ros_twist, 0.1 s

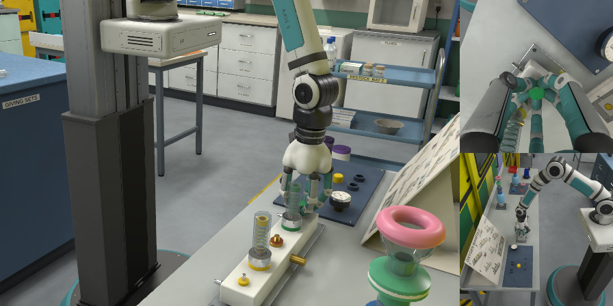R 550 -212 56, 0 0 -100, 93 -37 0, 19, tips 0 -16 145, 16 -5 145, 10 15 146, -10 15 146, -16 -5 145. Base. Camera 720 -1065 515, -35 86 -38, 92 39 4

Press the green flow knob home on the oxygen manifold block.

twist: {linear: {x: -0.006, y: -0.001, z: -0.024}, angular: {x: 0.00, y: 0.00, z: 0.00}}
gripper: {position: 0.025}
thumb: {thumb_x: 0.000, thumb_y: 0.000, thumb_z: 0.000}
index: {index_x: 0.000, index_y: 0.000, index_z: 0.000}
middle: {middle_x: 0.000, middle_y: 0.000, middle_z: 0.000}
ring: {ring_x: 0.000, ring_y: 0.000, ring_z: 0.000}
little: {little_x: 0.000, little_y: 0.000, little_z: 0.000}
cmd_vel: {linear: {x: 0.000, y: 0.000}, angular: {z: 0.00}}
